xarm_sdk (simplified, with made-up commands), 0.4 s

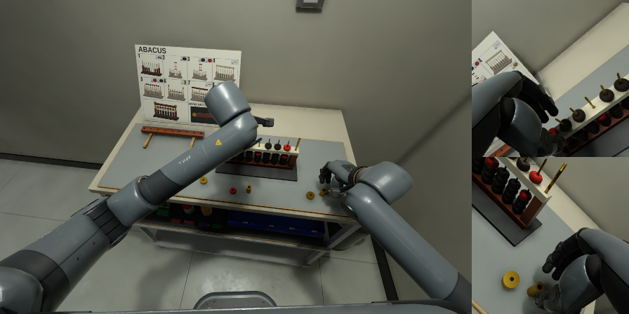R 442 -295 72, 1 0 -100, 100 2 1, 27, tips 17 25 124, 25 68 125, 6 68 125, -13 40 66. L 562 -28 182, 0 0 -100, -98 18 0, 27, tips 17 -24 124, 25 -68 124, 6 -68 125, -13 -41 61. Camera 126 -3 634, 61 -2 -79, -3 -100 0
right.set_servo_cartesian([442.1, -295.3, 72.3, 179.7, -0.1, 91.4])
right.set_gripper_position(237)
right.move_thumb(16.5, 24.9, 123.9)
right.move_index(25.4, 68.2, 124.8)
right.move_middle(5.6, 68.1, 125.0)
right.move_ring(-13.1, 40.0, 66.2)
left.set_servo_cartesian([561.8, -28.4, 182.5, -179.7, 0.0, -100.2])
left.set_gripper_position(240)
left.move_thumb(16.6, -24.4, 123.7)
left.move_index(25.4, -67.7, 124.4)
left.move_middle(5.6, -68.3, 124.9)
left.move_ring(-13.3, -40.8, 61.3)

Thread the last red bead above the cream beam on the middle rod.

right.set_servo_cartesian([442.0, -294.9, 72.6, 179.7, 0.0, 91.4])
right.set_gripper_position(241)
right.move_thumb(16.6, 25.0, 123.9)
right.move_index(25.9, 68.2, 124.8)
right.move_middle(5.6, 68.1, 124.9)
right.move_ring(-13.2, 40.0, 66.2)
left.set_servo_cartesian([497.1, -11.1, 131.9, -179.6, 0.5, -104.9])
left.set_gripper_position(296)
left.move_thumb(16.6, -21.5, 123.7)
left.move_index(25.6, -72.0, 124.4)
left.move_middle(5.6, -71.9, 124.9)
left.move_ring(-13.3, -39.8, 66.3)
